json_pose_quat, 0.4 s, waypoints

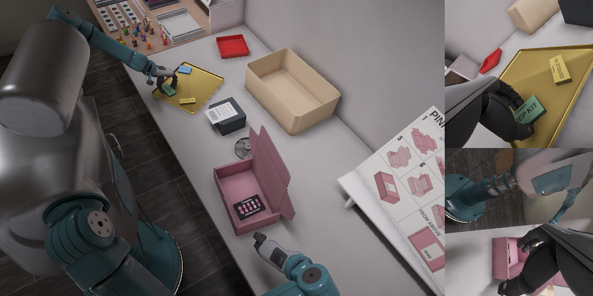R 471 -340 180, 39 30 -87, -57 82 3, 73, tips 15 3 124, 21 91 125, 4 90 125. L 405 525 20, 0 0 -100, -96 -29 0, 37, tips 15 -20 124, 21 -71 125, 4 -72 125. Base. Camera 229 -534 1030, 22 53 -81, 93 -38 1
{"right": {"position": [0.471, -0.340, 0.180], "rotation": [0.241, -0.288, 0.922, 0.089], "gripper": 0.073, "thumb": [0.015, 0.003, 0.124], "index": [0.021, 0.091, 0.125], "middle": [0.004, 0.090, 0.125]}, "left": {"position": [0.405, 0.525, 0.020], "rotation": [0.000, 0.802, -0.597, 0.000], "gripper": 0.037, "thumb": [0.015, -0.020, 0.124], "index": [0.021, -0.071, 0.125], "middle": [0.004, -0.072, 0.125]}, "base": [0.000, 0.000, 0.000]}

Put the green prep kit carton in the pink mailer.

{"left": {"gripper": 0.019, "thumb": [0.016, -0.031, 0.123], "index": [0.021, -0.063, 0.124], "middle": [0.004, -0.067, 0.124]}}
